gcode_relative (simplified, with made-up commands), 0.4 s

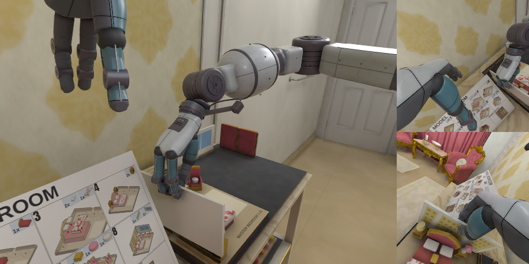R 524 271 976, -6 5 -100, -20 98 6, 2, tips 21 47 153, 34 69 154, 9 70 154. L 464 452 1228, 0 0 -100, -100 0 0, 119, tips 22 14 152, 30 -130 154, 6 -130 154. Base. Camera 130 564 1287, 70 -63 -34, -65 -76 5

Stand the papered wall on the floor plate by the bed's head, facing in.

T1 G91 G1 X1.3 Y-1.4 Z-1.0 A0.0 B0.0 C0.0 S0.0
